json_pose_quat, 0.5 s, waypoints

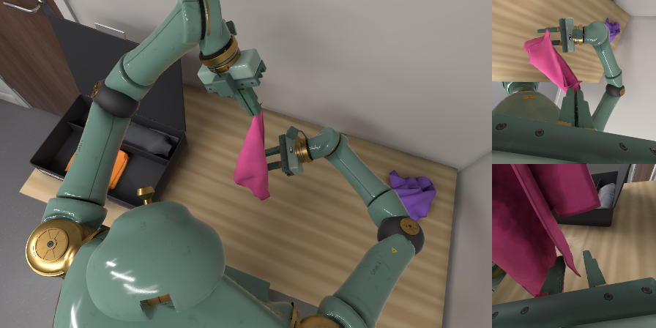R 474 -8 967, -35 81 -48, 92 40 1, 30. L 435 10 1284, -7 -51 -86, 9 -86 50, 2. Base. Camera 76 -100 1838, 39 13 -91, 36 -93 2
{"right": {"position": [0.474, -0.008, 0.967], "rotation": [0.426, -0.468, -0.720, -0.283], "gripper": 0.030}, "left": {"position": [0.435, 0.010, 1.284], "rotation": [0.261, 0.964, 0.033, -0.044], "gripper": 0.002}, "base": [0.000, 0.000, 0.000]}

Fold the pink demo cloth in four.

{"right": {"rotation": [0.426, -0.468, -0.721, -0.283], "gripper": 0.000}, "left": {"rotation": [0.261, 0.964, 0.032, -0.044], "gripper": 0.001}, "base": [0.000, 0.000, 0.001]}
